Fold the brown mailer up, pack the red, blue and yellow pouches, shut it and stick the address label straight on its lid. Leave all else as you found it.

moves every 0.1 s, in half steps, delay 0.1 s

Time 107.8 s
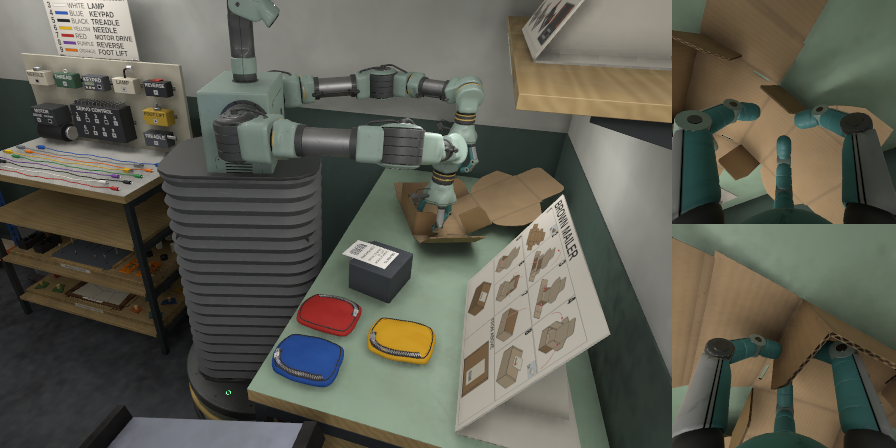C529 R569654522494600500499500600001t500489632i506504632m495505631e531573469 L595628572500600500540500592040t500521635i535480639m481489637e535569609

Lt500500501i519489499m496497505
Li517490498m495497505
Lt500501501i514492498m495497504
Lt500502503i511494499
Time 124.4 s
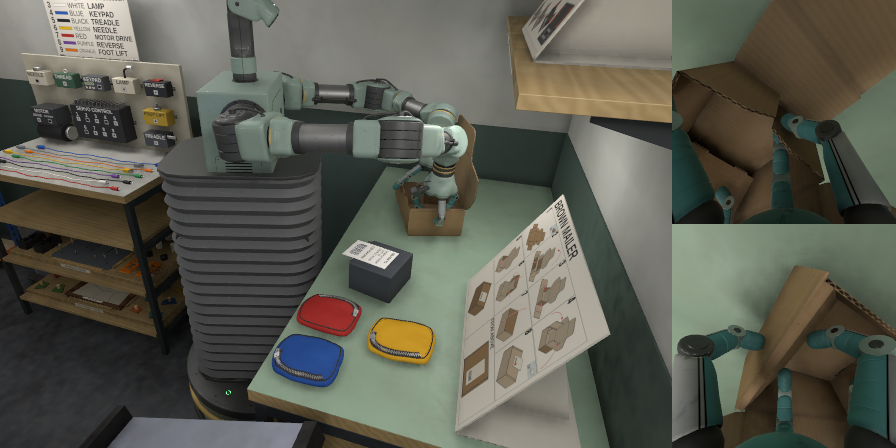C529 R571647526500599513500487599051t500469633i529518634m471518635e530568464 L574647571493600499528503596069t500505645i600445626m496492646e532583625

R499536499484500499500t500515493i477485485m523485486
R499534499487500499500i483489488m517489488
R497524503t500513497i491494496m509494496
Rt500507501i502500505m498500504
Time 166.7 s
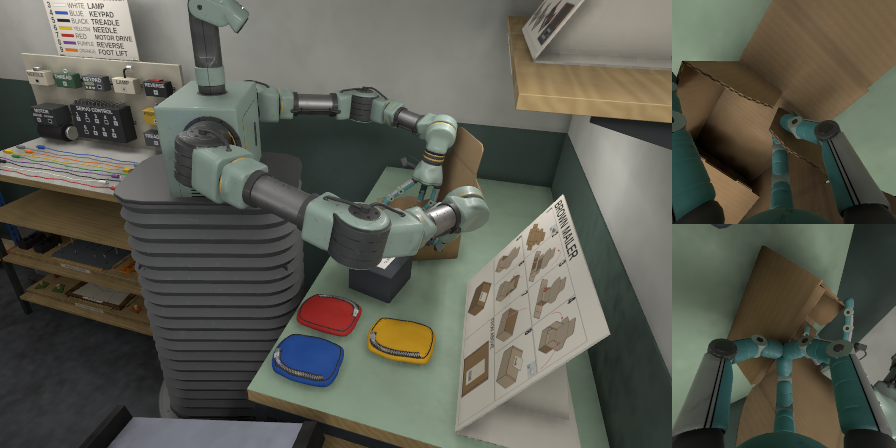C529 R561637491493564576494424564000t500491633i506503633m493505634e508589406 L561646539482598497525507597067t500504645i597445628m496491646e518582588

Rt500503498i495497497m505496496
Rt500505496i492495494m508494493
Rt500506495i490494493m510493492
hold
Rt500509493i486492489m514491488 L497502500
R500502500497500500500t500515488i479488480m521487479 L497506500
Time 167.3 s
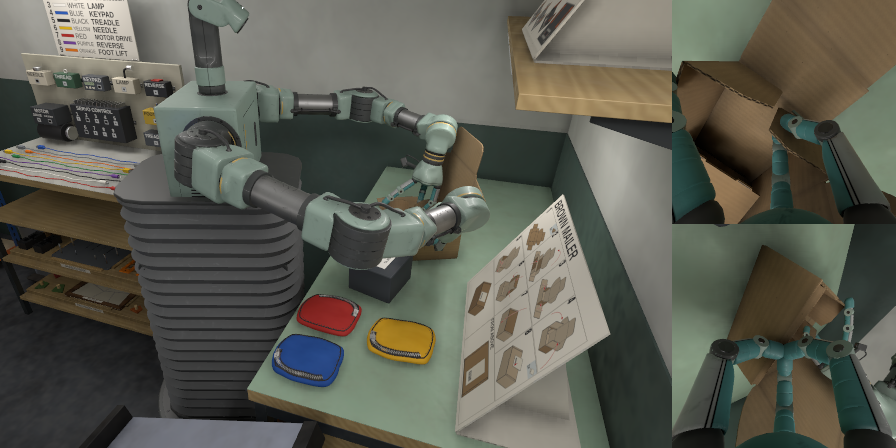C529 R561637491493564576494423564000t500493632i505503633m494504633e508589406 L561646539482598497525507597067t500504645i597445628m496491646e518582588

R500504500493500499500t500519484i475486472m525485472 L497508500
R500504500487500499500m525485472 L497510500
R499506501482500499500 L499512501
R500508503476500498500
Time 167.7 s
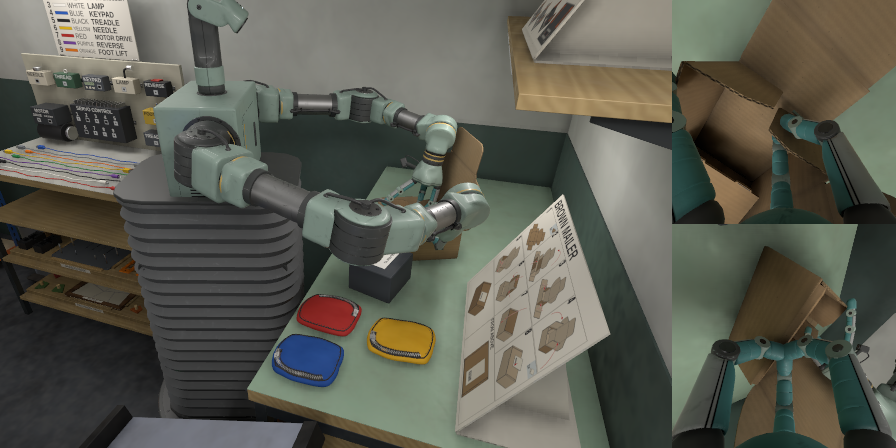C529 R561637491493568573493426567000t500494632i505502633m495504633e508588406 L561647539482598497525507597067t500504645i597445628m496491646e518582588

R499508504473500498500 L499510501
R500510506470500498500
R500512506469500497500
R499512504469500497500
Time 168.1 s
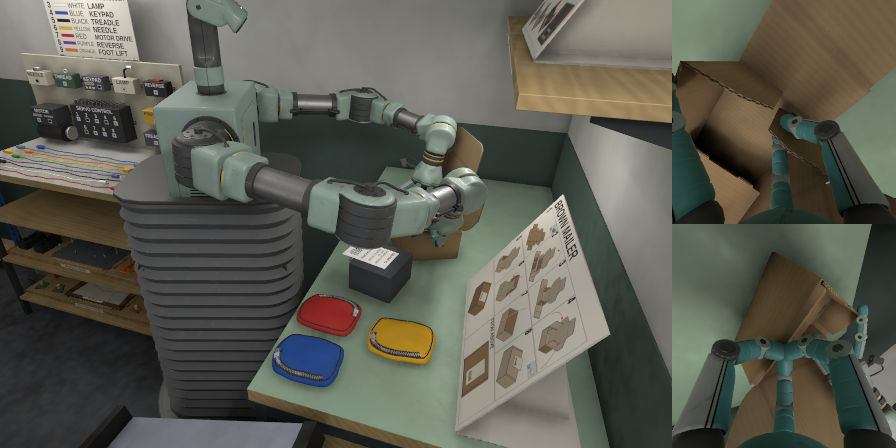C529 R561637491494579561492439579000t500494632i505503632m495504633e511580410 L561647539482598497525507597068t500504645i597445628m496491646e518582588

R499514504469500497500
R499516504469500497500
R499516504472500497500
R500516503479500498500
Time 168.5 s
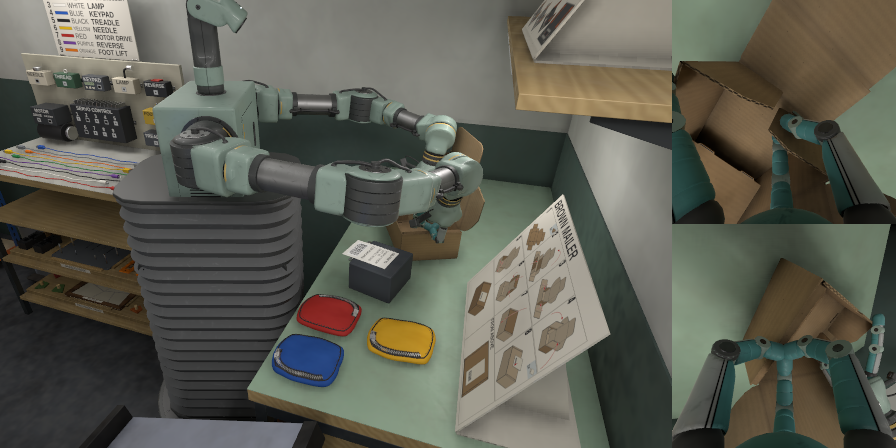C529 R561637492496588548491452587000t500494632i505503632m495504633e514575414 L561647539482598497525507597068t500504645i597445628m496491646e519582587

hold
hold
hold
R499510501489500500500
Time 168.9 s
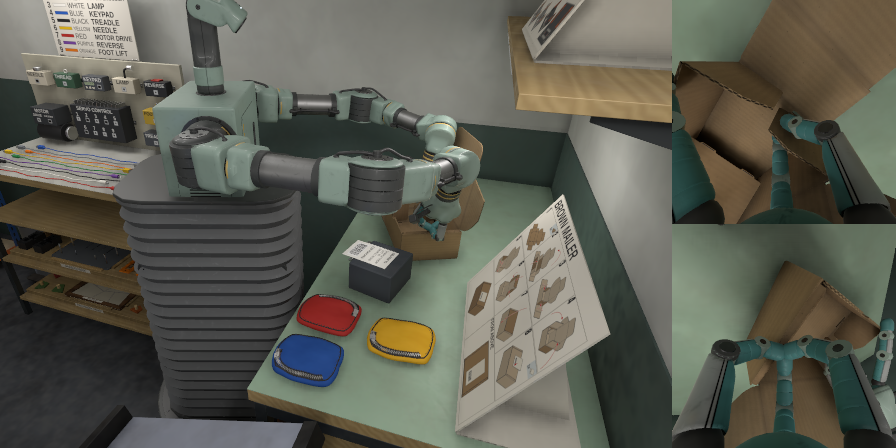C529 R561637492496591542491458590000t500494632i505503632m495504633e515572417 L561647539482598497525507597068t500504645i597445628m496491646e519582587

R499506504476500498500
R499504507469500497500
R499502510465502496500
R499502510465502496500
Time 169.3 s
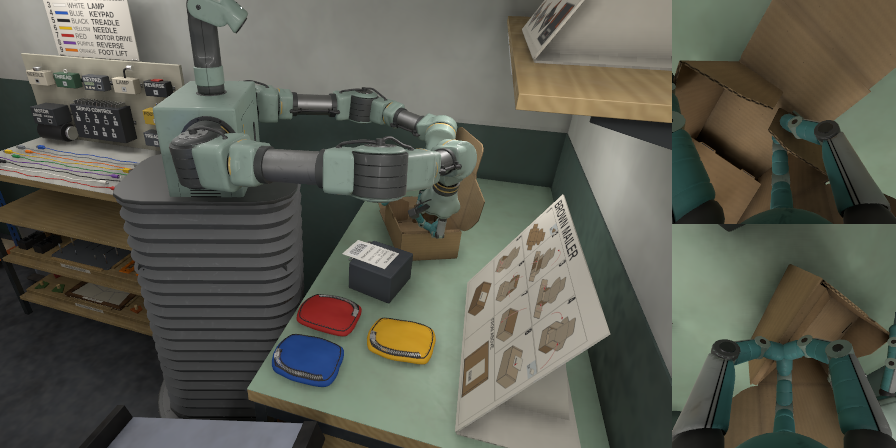C529 R561638492497595530490469595000t500494632i505502632m495503633e516568422 L561647539482598497525508597068t500504645i597445628m496491646e518582588

R497504511463500497500
R499504513465500498500
R497504514466500497500
R497508514472500497500
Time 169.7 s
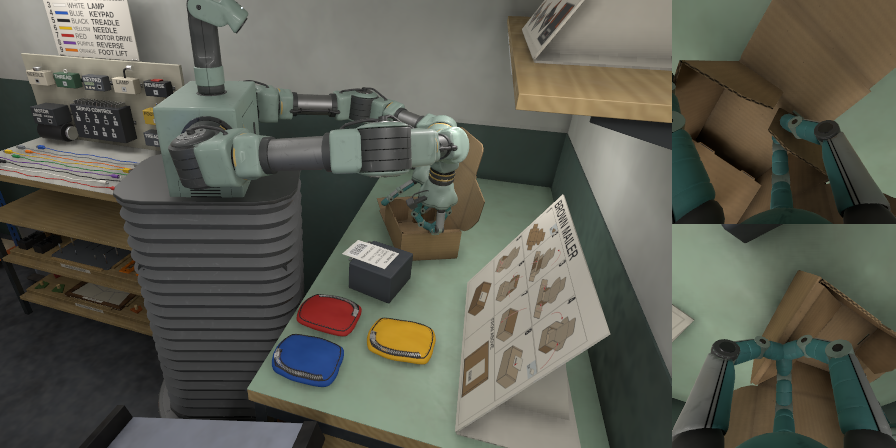C529 R561638493499600508490492599000t500494632i505502632m495503633e519560435 L561647539482598497525508597068t500504645i597445628m496491646e518582588

R497514511480500497500
R497518506487500499500
R497524503492500500500
R497528503492500500500
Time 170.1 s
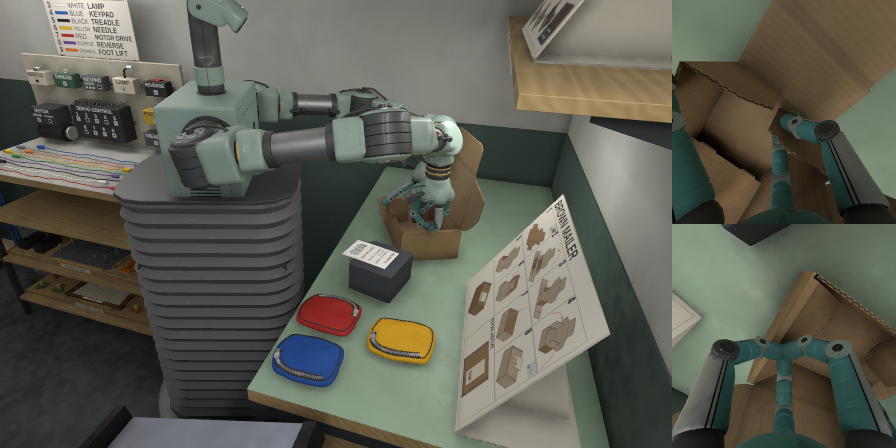C529 R561638494501600499491502600000t500494632i505502632m495503632e520559440 L561647539482598497525507597068t500504645i597445628m496491646e519582588

R497530503
R499530501496498501500t500517484
Ri475487473m523486473
Rt500516484i476488473
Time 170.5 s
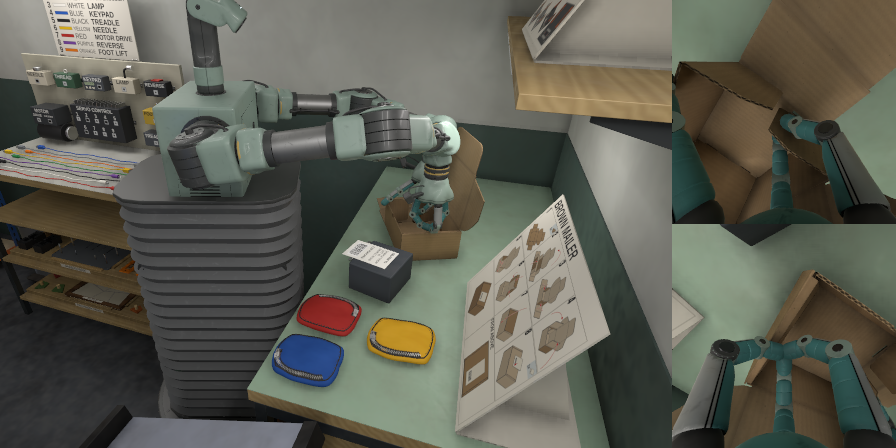C529 R561639495501600495490505599000t500493631i505502632m495503632e521559443 L561647539482598497525507597068t500504645i597445628m496491646e519582587

Rt500516485m522486474
R499524499501500501500t500516485i476489474
Rt500516485i477490474m521487474
Rt500515486i477491475
R497522497i478492476m520487476
Rt500506495i487498489m510493489
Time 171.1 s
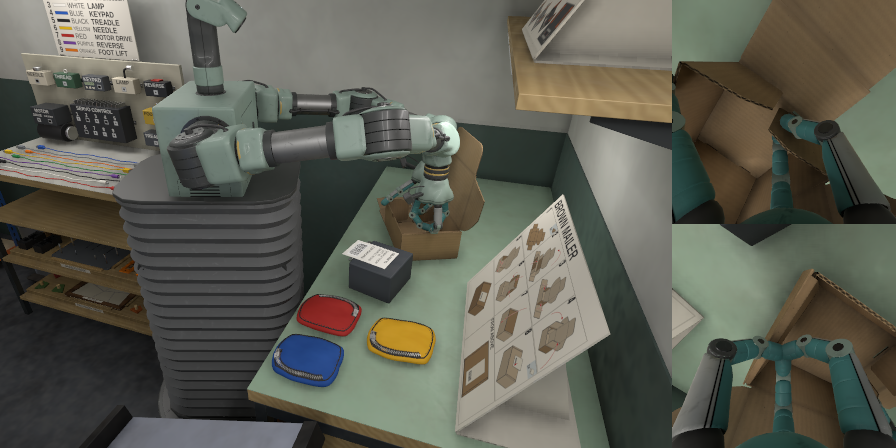C529 R561640495502600494490506599000t500492630i505501630m495502631e521559444 L561647539482598497525507597068t500504645i597445628m496491646e519582587

Rt500483509i511512507m486506507
Rt500467512i530523513m467517512
Rt500462514i533523513m466518512
Rt500461513i523514506m477513506
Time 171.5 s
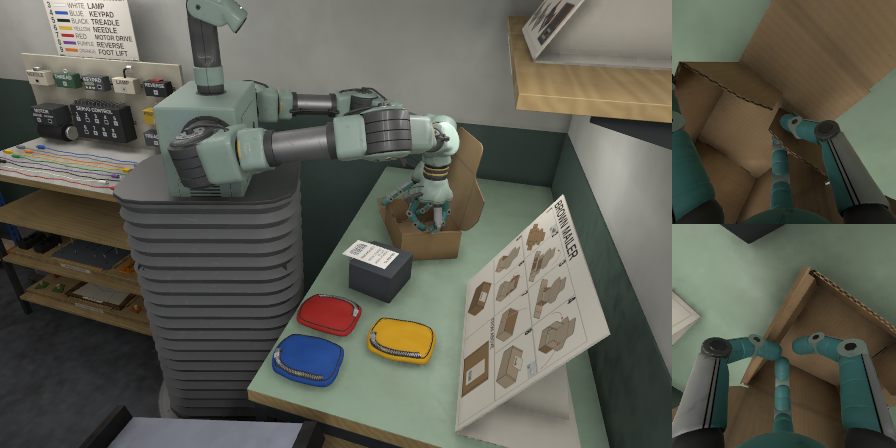C529 R561639496502600494490506599041t500481631i528519642m470515641e521559445 L561647540482598497525507597068t500504645i597444628m496491646e519582587

Rt500463510i509504501m491506501
Rt500467508m499502500
Rt500476504i500498500
Rt500485502m502500500
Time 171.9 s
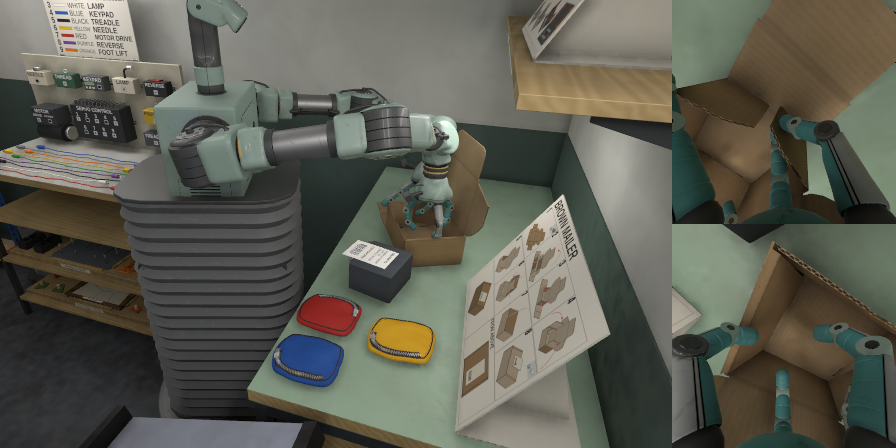C529 R561640496502600493490507599071t500457638i537523643m462520643e521559445 L561648539483599497525507596064t500502644i593447632m498488645e519583587

Rt500493501 Lm505514495
Rt500498501i499499500 Lt500491495
R499504493t500500502i499499500m501500500 Lm504515495
R497492494t500501502m501500500
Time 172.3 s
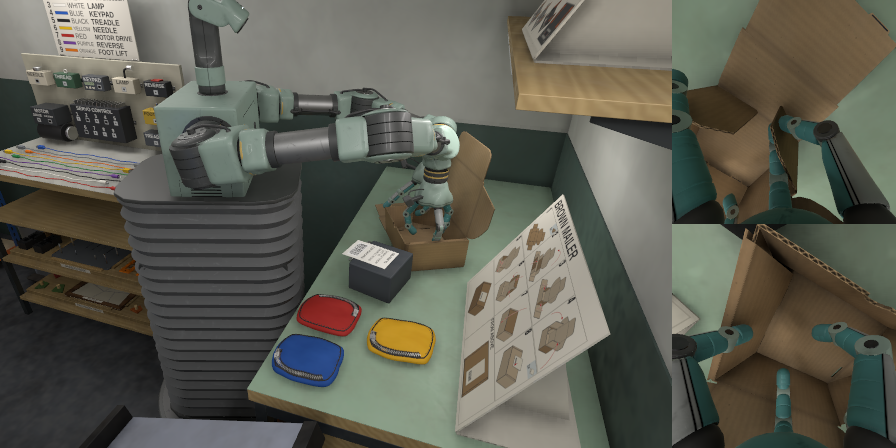C529 R561642495501600494490507599070t500455638i536522643m463520643e521560445 L561648539483599497526507596063t500501644i592448633m499488645e518583588

R499480496t500501503i499499500 Lm503515496
R497470497t500502503i499498500m502500500
R497464497
R499468493506500500500t500501502
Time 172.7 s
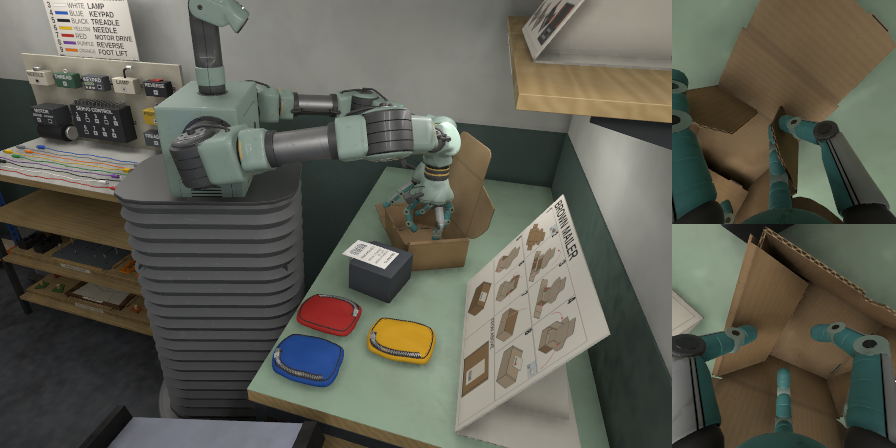C529 R561638494501600495490505599066t500459641i535520643m465521643e520558443 L561648539483599497526507596063t500501644i592448633m499488645e518583588

R500472489510500501500
R501480482516500501500
R500486480516500501500
R500490477518500501500
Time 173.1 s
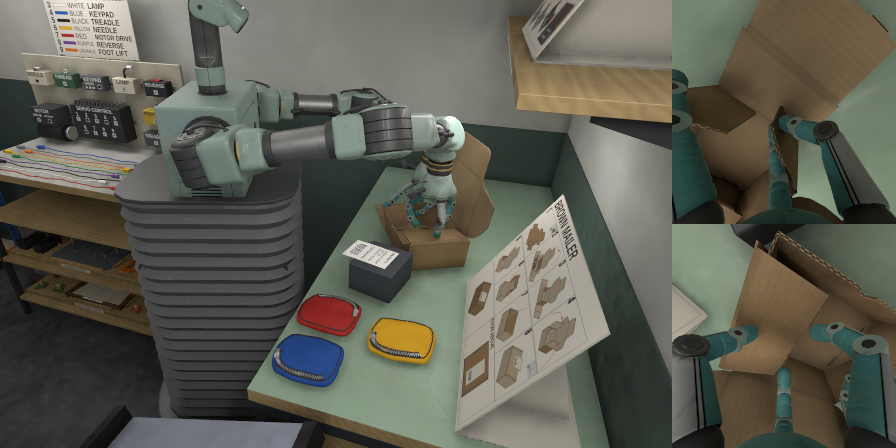C529 R561635492500600502490498599065t500460642i535520643m465521643e519557437 L561648539483599497525507596063t500501644i592448633m499488645e518583588

R500492477518500501500
R500492477518500501500
R499494479518500501500
R499494479518500501500
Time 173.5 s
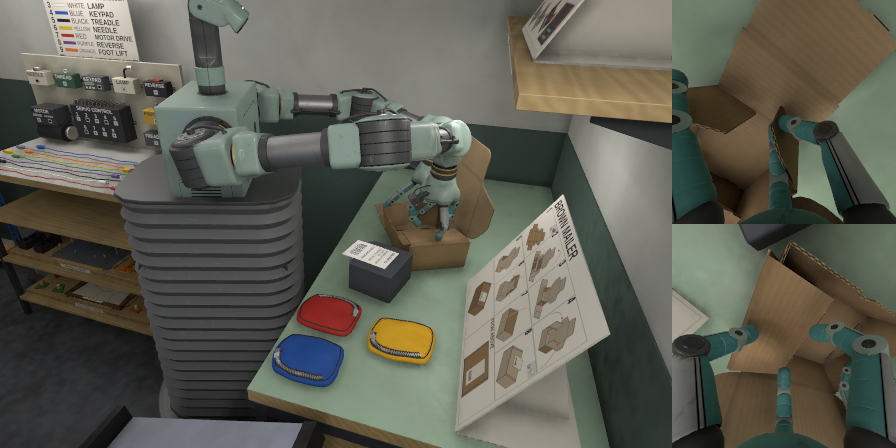C529 R561633489499599511490489599064t500460642i535520643m465521643e518558431 L561648539483599497526507596063t500501644i592448633m499488645e518583588

R500494477517500503500t500499501
R500494477517500503500t500498501
R502494479518500501500
R502494479518500501500
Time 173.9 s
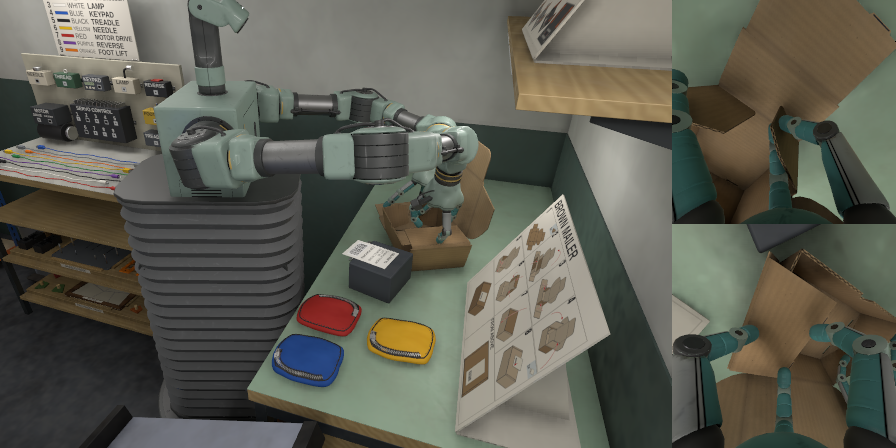C529 R562632485498597523490477597064t500460643i535520643m465521643e515561421 L561648539483599497526507596063t500501644i592448633m499488645e518583588

R500494480518500501500t500498500
R499496487
R499496493t500499500
hold
